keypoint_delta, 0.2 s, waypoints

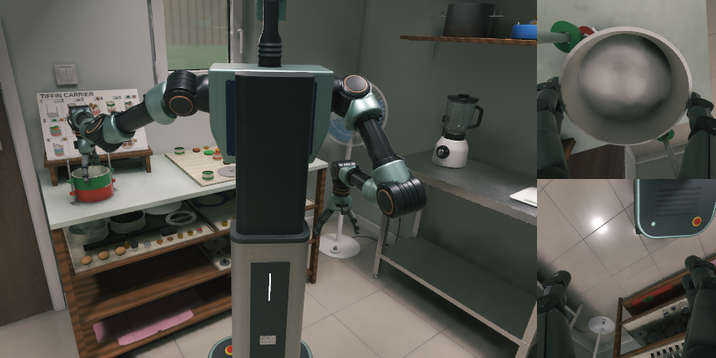R 266 671 1161, 0 100 0, -100 0 -7, 126, tips 0 -75 146, 12 74 147, -12 74 147. L -697 556 1378, 2 100 0, 17 0 -99, 126, tips 0 76 145, 12 -77 145, -12 -77 145. Base. Camera 1465, 1 38 93, 100 -3 0

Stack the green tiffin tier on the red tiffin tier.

R500500500500500500500500500i500500500m500500500 L501501500498499506500499496t500485505i500509504m500510504 B500500500
